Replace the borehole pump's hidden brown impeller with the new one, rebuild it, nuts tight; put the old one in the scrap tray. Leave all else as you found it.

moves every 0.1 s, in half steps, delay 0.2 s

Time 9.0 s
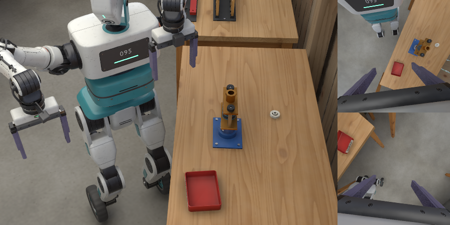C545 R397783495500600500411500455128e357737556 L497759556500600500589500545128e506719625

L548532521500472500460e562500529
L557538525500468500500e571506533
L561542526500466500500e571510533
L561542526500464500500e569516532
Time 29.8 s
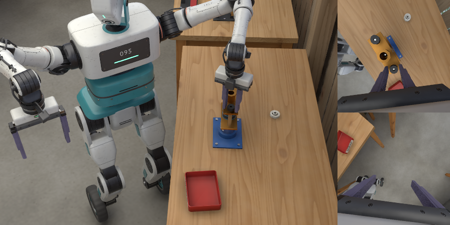C545 R397783495500600500411500455128e357737556 L550823577500600500589500455038e562750650

hold
hold
hold
L502500501500546500500
L500500500500592500500
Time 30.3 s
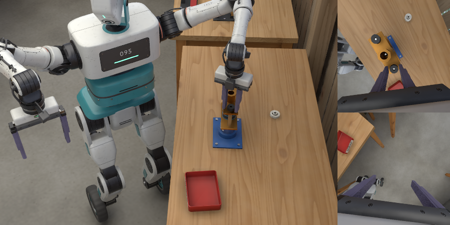C545 R397783495500600500411500455128e357737556 L550823576500600500589500455038e562750650

L500502500500608500500e506512500
L500500500500608500500
L500500500500608500500
L502502501500608500500
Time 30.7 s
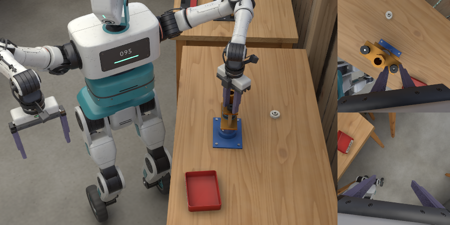C545 R397783495500600500411500455128e357737556 L550823576500600500553500415038e563752650

L502500501500608500500
L500500500500608500500e504508501
L500500500498608499500
L500500500498608499500
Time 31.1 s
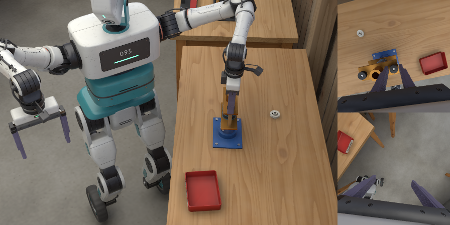C545 R397783495500600500411500455128e357737556 L550823577500600500474500403038e565756650

L500500500500608500500
L500500500500608500500e503508497
L500500500500608500500
L498500499500608500500
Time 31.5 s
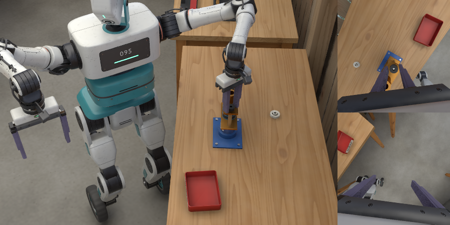C545 R397783495500600500411500455128e357737556 L550823577500600500412500453038e566758650

L500500500500608500500
L500500500500608500500e501506498
L500500500500608500500
L500500500500608500500
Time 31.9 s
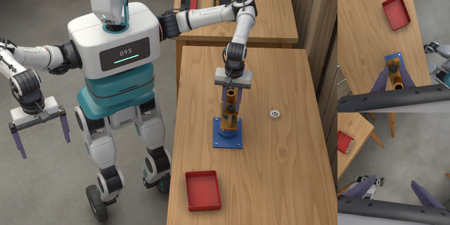C545 R397783495500600500411500455128e357736556 L550823576500600500405500533038e567761650

L500502500500608500500
L500500500500608500500e501504498
L500500500501608498500
L500500500501608498500
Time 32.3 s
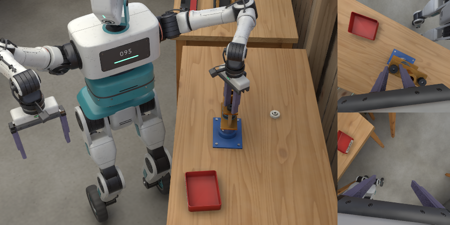C545 R397783495500600500411500455128e357737556 L550823576500600500460500591038e568763649

L500500500500610500500
L500500500500608500500e503506499
L500500500500608500500
L500500500500608500500
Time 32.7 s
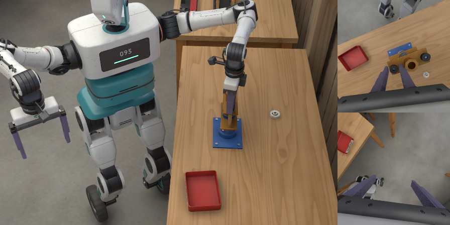C545 R397783495500600500411500455128e357737556 L550823576500600500540500592038e568765649

L500500500500608500500e501506498
L500500500500600500500
L500500500501564498500
hold
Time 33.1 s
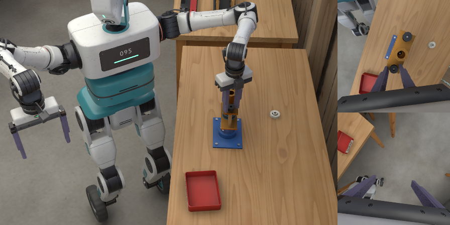C545 R397783495500600500411500455128e357736556 L550823576500600500594500534038e568766649

hold
L500500500500500500462
hold
hold
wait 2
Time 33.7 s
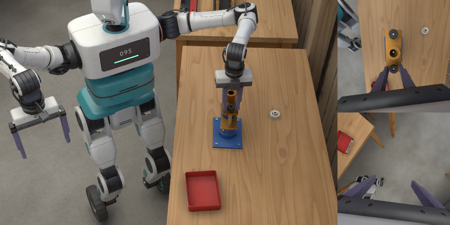C545 R397783495500600500411500455128e357736556 L550823576500600500600500505038e568767648

hold
L500500500500492500500
L500500500500454500500
L500500500499414502500e497490501
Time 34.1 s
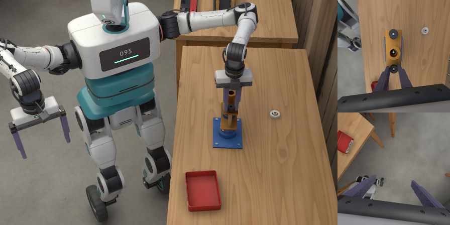C545 R397783495500600500411500455128e357736556 L550823576500600500600500506029e568767648

L500500500499396502500
L500500500500392500500
L500500500500390500500
L500500500499390502500e499492504
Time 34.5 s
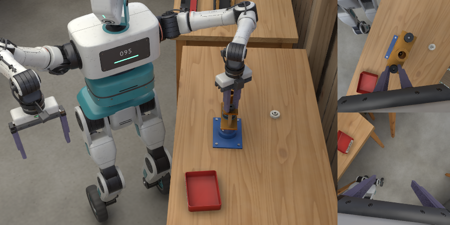C545 R396783495500600500411500455128e357737556 L550823576500600500583500556029e568765649

L500500500500392500500
L500500500500392500500
L500500500498392499500e498488506
L500500500498392499500
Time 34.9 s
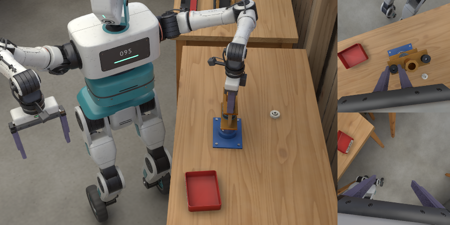C545 R396783495500600500411500455128e357736556 L550823576500600500515500599029e568764649

L500500500500392500500
L500500500498392499500e497490503
L500502500498392499500
L500502500500392500500
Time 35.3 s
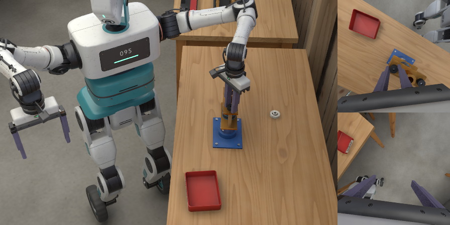C545 R397783495500600500411500455128e357736556 L550823576500600501438500578029e567762649

L500502500500390500500e497488503
L500502500500390500500
L500502500500392500500
L500502500500392500500
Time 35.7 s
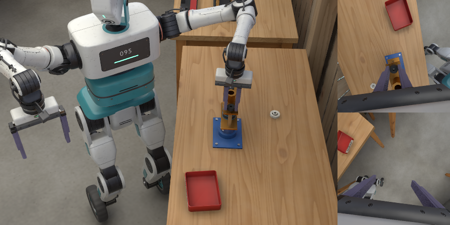C545 R397783495500600500411500455128e357736556 L550823576500600500400500507029e566760650

L500502500500392500500e493484502
L500502500500392500500
L500502500500392500500
L500502500500392500500
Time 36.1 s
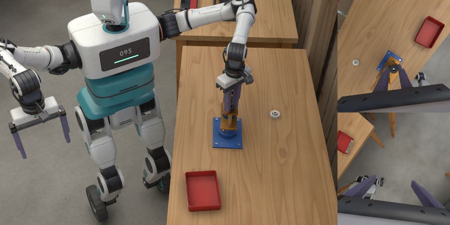C545 R397783495500600500411500455128e357737556 L550823576500600500427500432029e566757650

L500502500500392500500e494484500
L500502500500392500500
L500502500500392500500
L500502500500392500500
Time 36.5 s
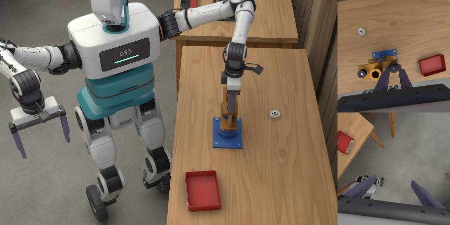C545 R397783495500600500411500455128e357737556 L550823576500600500500500400029e564754650

L500502500500392500500e491482501
L500502500500398500510
L500502500500436500509
L500502500500478500500
